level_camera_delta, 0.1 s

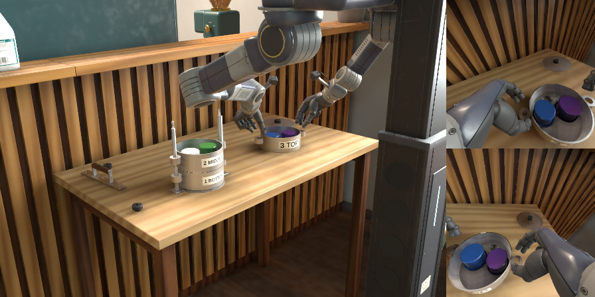R 276 501 1636, -46 88 -10, -22 0 97, 30, tips 15 24 124, 24 69 126, 6 69 125, -10 40 66, -22 39 60. L 109 502 1567, 39 88 25, 54 0 -84, 44, tips 15 -17 124, 23 -77 126, 6 -76 125, -10 -40 66, -21 -39 60. Base. Camera 579, -1 34 94, 100 2 0

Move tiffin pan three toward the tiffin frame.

R500520501500500500514t500493500i500507500m500507500r500500500l500500499 L501519500500499500499t500500500m500500500l500500499 B500500500
